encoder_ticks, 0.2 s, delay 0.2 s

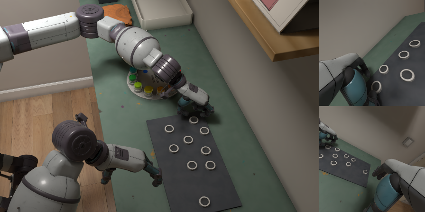R joints 99 60 -34 123 -115 101 -135, 681 -306 226, 0 0 -100, 100 0 0, 119, tips 21 -14 152, 30 130 154, 6 130 155. L joints 121 33 -85 86 57 -65 49, 928 77 40, 2 0 -100, -99 16 -2, 26, tips 24 -25 133, 25 -91 135, 9 -54 93. Torso joints 281. Base. Camera 732 -805 1088, 4 67 -74, 100 -6 0
3175,2731,1662,3443,738,3191,517,119,21,-14,152,30,130,154,6,130,155,3421,2427,1079,3028,2701,1308,2607,26,24,-25,133,25,-91,135,9,-54,93,281,0,0,2048

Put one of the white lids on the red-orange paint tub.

3174,2731,1663,3442,738,3191,517,119,21,-14,152,30,130,154,6,130,155,3410,2427,1079,3026,2694,1322,2605,27,24,-25,133,25,-91,135,9,-54,93,281,0,0,2048
